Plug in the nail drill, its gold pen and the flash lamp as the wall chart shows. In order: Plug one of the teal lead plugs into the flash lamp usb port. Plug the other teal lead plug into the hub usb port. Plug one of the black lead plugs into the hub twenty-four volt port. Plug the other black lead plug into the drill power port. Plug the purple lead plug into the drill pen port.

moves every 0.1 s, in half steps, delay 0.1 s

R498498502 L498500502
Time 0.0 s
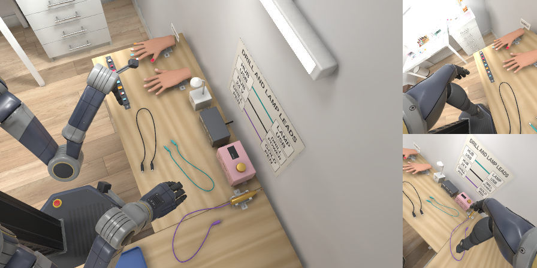C565 R486729304501599512575492565096t515488623i521606624m504606625r487607622l472604602e443739236 L440740401513599498555491417096t515512623i521394624m504394625r487393622l472396602e412739334

Lm500502500
Li498500500m500519499r500511501l500502501
Li496500500m500544486r500542494l502524507
Li495500500m502556462r502564467l506554496
Lm502542456r503552448l507562468
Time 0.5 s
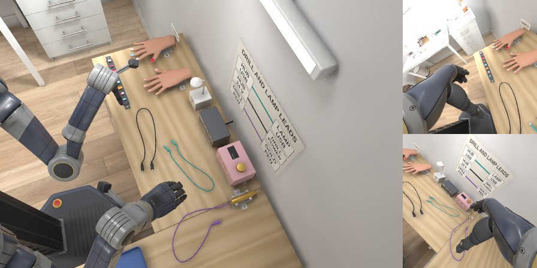C565 R486729304501599512575492565096t515488623i521606624m504606625r487607622l472604602e443739236 L440740401513599498555491417087t515512623i518394624m504427618r487422620l473410608e412739334

Li498500500m502519468r502525456l504538454
Lm501504486l502512463
Lm500501494r500500495l500499483
Lm500500495r500499495
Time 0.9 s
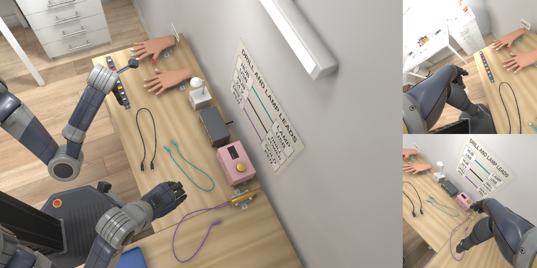C565 R486729304501599512575492565096t515488623i521606624m504606625r487607622l472604602e443739236 L440740401513599498555491417072t515512623i516395624m506456578r490461571l478461563e412739334

Rm500498500
Ri498500500m500481499r500489501l500498501
Ri496500500m500456485r500458494l502476507
Ri495500500m502444462r502436467l506446496
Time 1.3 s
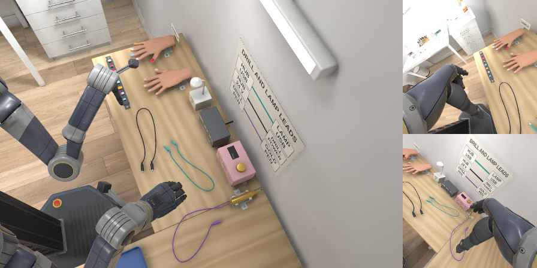C565 R486729304501599512575492565096t515488623i520606624m504595625r487600622l472603603e443739236 L440740401513599498555491417072t515512623i516394624m506457574r490460566l478461560e412739334

Rm502458456r503448447l507438468
Ri498500500m502482468r502476456l504462454
Rl502488462
Rm500499494l500500484
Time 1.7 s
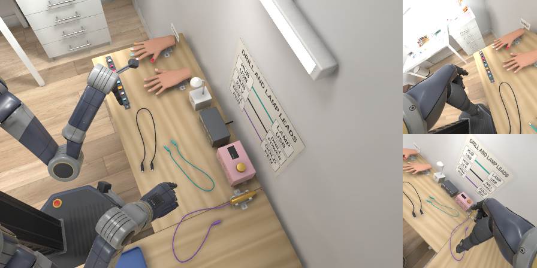C565 R486729304501599512575492565071t515488623i516604624m506544580r490539572l478538570e443739236 L440740401513599498555491417072t515512623i516394624m506457574r490460566l478461560e412739334

Rm500500496r500501495l501500495
Rr500500498 B502503498
Rm500500498r500500498 B508511492
Rr500500498l500500499 B516522484
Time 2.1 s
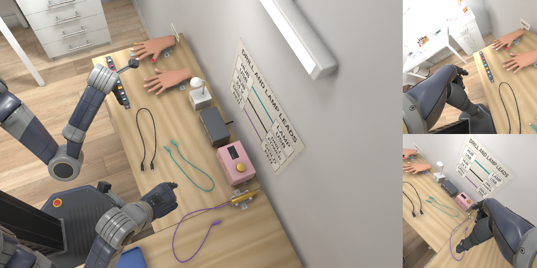C565 R486729304501599512576492565072t515488623i516605624m506544575r490540568l479539560e443739236 L441740401513599498554491416072t515512623i516394624m506457574r490460566l478461560e412739334

Rr500500498 B524532478
L501504513 B531540473
B535545468
B537548466
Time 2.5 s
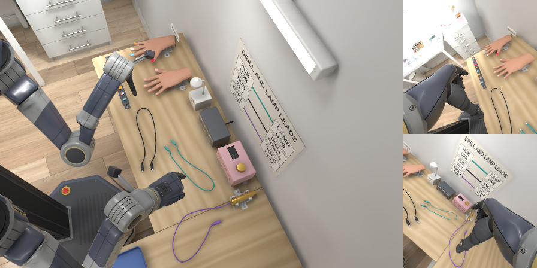C565 R492729313502599512580492559072t515488623i516605624m506544574r490540566l479539559e445739247 L454740414513599497548491413072t515512623i516394624m506457574r490460566l478461560e420739346

B536548466
B534545468
B530539471
B525532477
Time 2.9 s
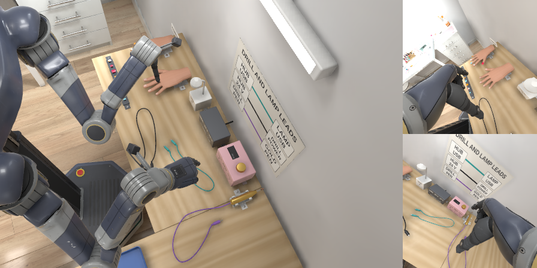C565 R502729324503599511586492551072t515488623i516605624m506544574r490540566l479539559e447739263 L474741428512599495539491408072t515512623i516394624m506457574r490460566l478461560e433739364

B518524483
B510514491
hold
R492498492
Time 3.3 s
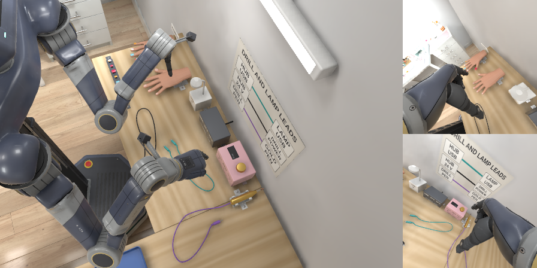C565 R507729329503599511588492547072t515488623i516605624m506544574r490540566l479539559e449739271 L484741434512599494535491407072t515512623i516394624m506457574r490460566l478461560e441739373

hold
hold
hold
hold
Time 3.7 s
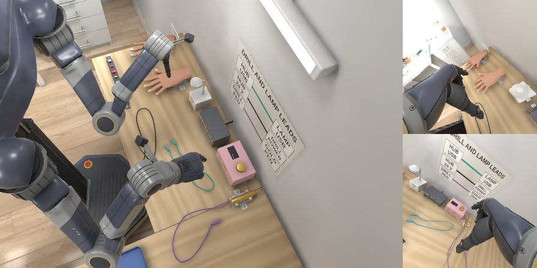C565 R506729327503599512588492547072t515488623i516605624m506544574r490540566l479539559e449739271 L483740432512599495535491407072t515512623i516394624m506457574r490460566l478461560e441739373

hold
hold
hold
hold
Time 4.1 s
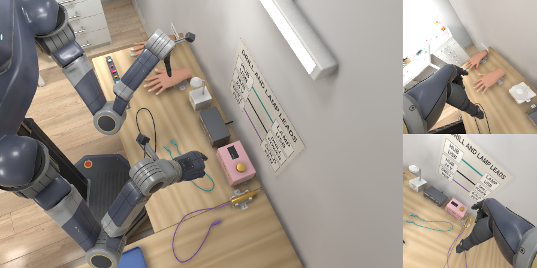C565 R506729328503599511588492547072t515488623i516605624m506544574r490540566l479539559e449739271 L483740433512599495535491407072t515512623i516394624m506457574r490460566l478461560e441739373

R495510511498498500500t500507501i500493501 L500508500504502499500t500493502i500507502
R492522525495498497500t500512501i500489501 L504520501509506496500t500488501i500511501e472516496
R486538542489496493500t500513501i500488501 L506536501516510493500t500489501i500512501e448532503
R480552555485494493500t500513500i500486500 L506548499521512490500t500490499i500512495
